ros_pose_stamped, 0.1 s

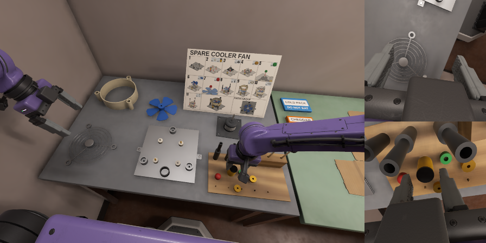R 376 -158 80, 0 0 -100, 0 -100 0, 44. L 381 396 273, 6 -37 -93, -99 -17 1, 94. Base. Head 8 54. Camera 122 10 682, 58 8 -81, 13 -99 0
right_pose: {position: {x: 0.3758, y: -0.1583, z: 0.0804}, orientation: {x: -1.000, y: -0.001, z: 0.001, w: 0.001}}
right_gripper: {position: 0.0437}
left_pose: {position: {x: 0.3812, y: 0.3957, z: 0.2732}, orientation: {x: 0.750, y: -0.633, z: 0.144, w: 0.125}}
left_gripper: {position: 0.0940}
base: {forward: 0.0000, left: 0.0000, turn_left: 0.000}
head: {pan: 0.134, tilt: 0.942}

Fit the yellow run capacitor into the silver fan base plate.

right_pose: {position: {x: 0.3739, y: -0.1584, z: 0.0533}, orientation: {x: -1.000, y: -0.001, z: 0.001, w: 0.001}}
left_pose: {position: {x: 0.3815, y: 0.3957, z: 0.2730}, orientation: {x: 0.750, y: -0.633, z: 0.144, w: 0.125}}
